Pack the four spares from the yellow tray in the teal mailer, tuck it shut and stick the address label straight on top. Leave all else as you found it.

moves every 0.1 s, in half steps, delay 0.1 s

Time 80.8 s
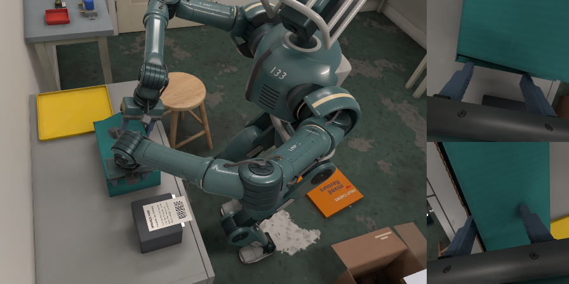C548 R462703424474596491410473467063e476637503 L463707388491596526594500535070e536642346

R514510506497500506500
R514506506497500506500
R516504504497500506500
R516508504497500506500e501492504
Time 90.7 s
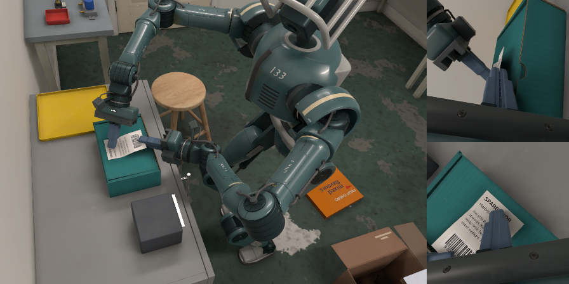C548 R447707415487586450403500526000e474651514 L466703421406514531516598506000e542664340

L500490500
L497486500
L499488499
hold
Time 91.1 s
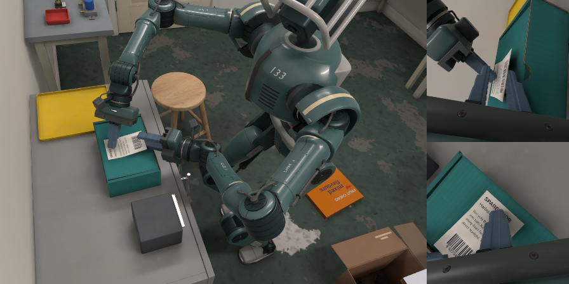C548 R447707415486586450403499526000e474651514 L466701421406514531517598506024e542663340

L500498500
L511502506
L524502510
L532502510
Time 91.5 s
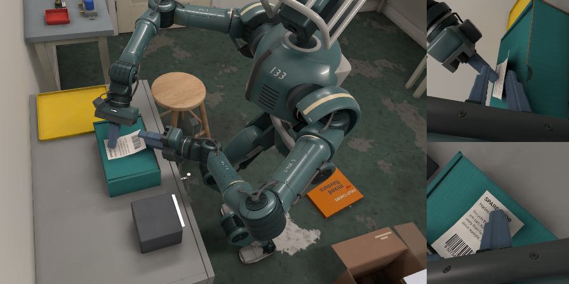C548 R447707415486586450403499526000e474651514 L467700422406514531516598506024e542662340

R501516501 L534498506
R501504501 L538482482
R507492504 L543466455
R535490513 L539454434
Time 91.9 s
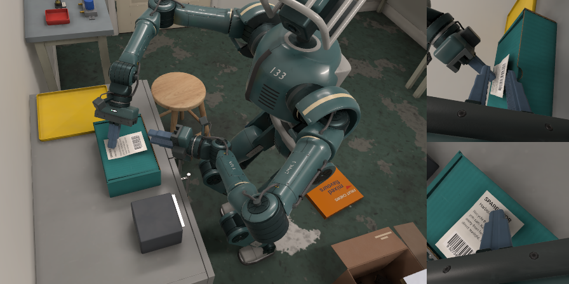C548 R447707415487586451403500526000e474651514 L474699422406514531517598506024e545663338

R561494522 L533452425500500500536
R547512519 L525454420
R518524507 L519456417
R501522501 L515458415
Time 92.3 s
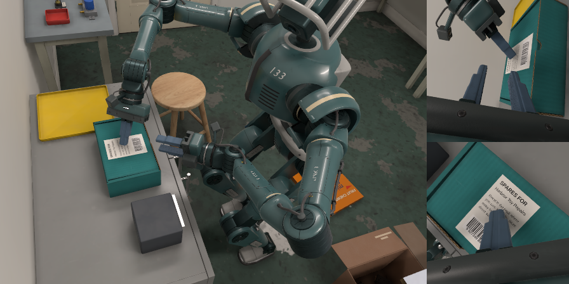C548 R456706418487586451403500525000e474649519 L481689407406514531516598506037e565655328

R500518500 L515458415
L513462419
R500516500 L510466431
R500504500 L504480459
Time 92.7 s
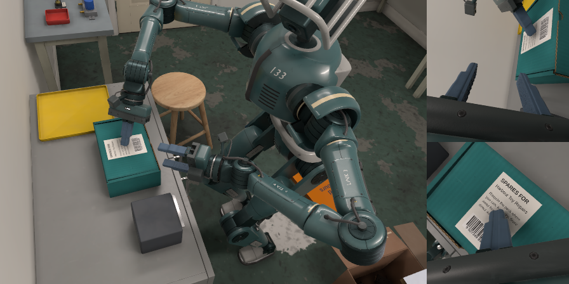C548 R456707418486586450403499526000e474650519 L485680390406514531516598506060e590652324

R506492503 L500492486
R535488513 L499500499
R561492522 L500500500500500500500
R551512517
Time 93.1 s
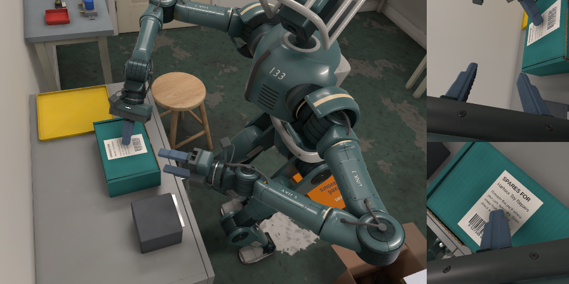C548 R459706419487586451403500525000e475649520 L486678385406514532516598506060e596653325

R518526507
R501522501
L500500500
R500516500
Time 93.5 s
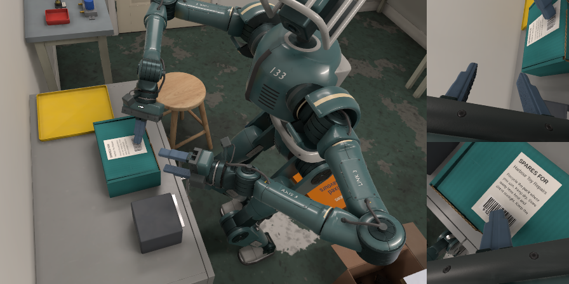C548 R465707421487586450403500525000e475649523 L486677385406514532516598506060e596652325

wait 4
L496502499
hold
L497502497
hold
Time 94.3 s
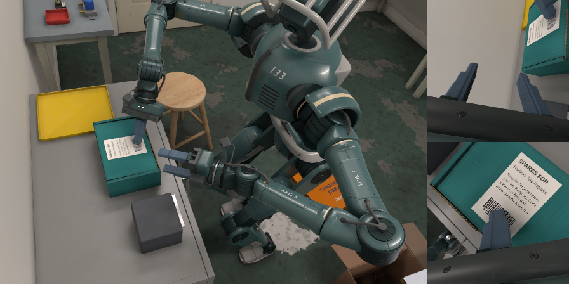C548 R465707421487586450403500525000e475649523 L486677385406514532516598506060e596652325

hold
R500494500
R500470503503500497540
R497434511500504500540e506464511
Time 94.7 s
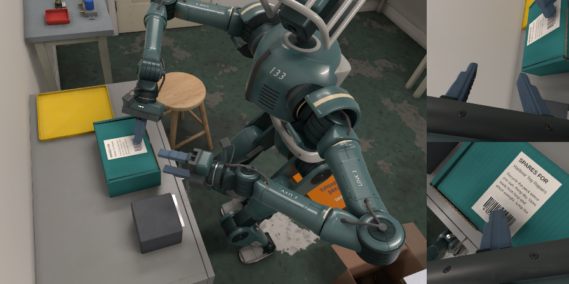C548 R465706421487586451403500526000e475649523 L485678384406514532516598506060e596653325

R497414528499508501540e511456531
R491422559496516501540e521458561
R487446589496524501540e529476586
R484462606496528501500
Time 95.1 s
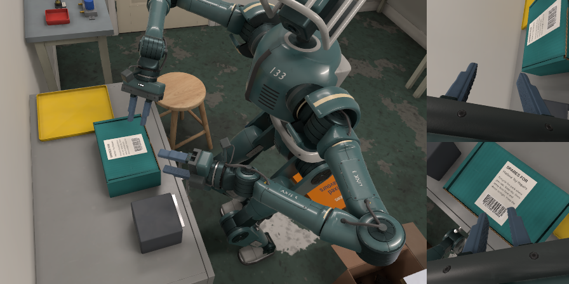C548 R464691430482585451406500534033e477641530 L486678384406514532516598506060e596652325

R485462607496528501500
R485464607496530501500
R485464607494530503500
R484468603494528503500
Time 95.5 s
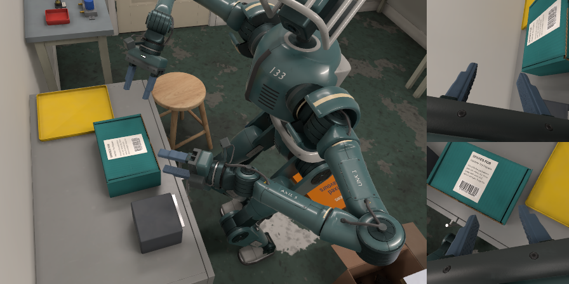C548 R461683452471583453415500553060e486640550 L485678384406514532516598506060e596652325

R487472589497524503500
R491482554499514501500
R497494520
hold
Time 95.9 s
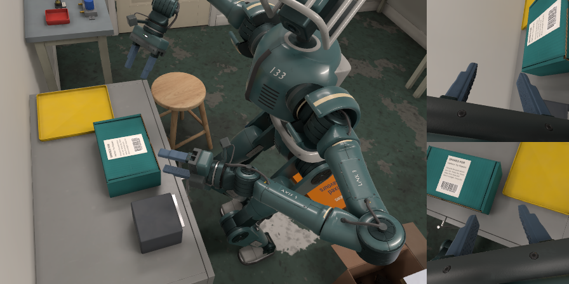C548 R459678467463581455423500564060e497643564 L486677384406514532516598506060e596652325

hold
hold
hold
hold
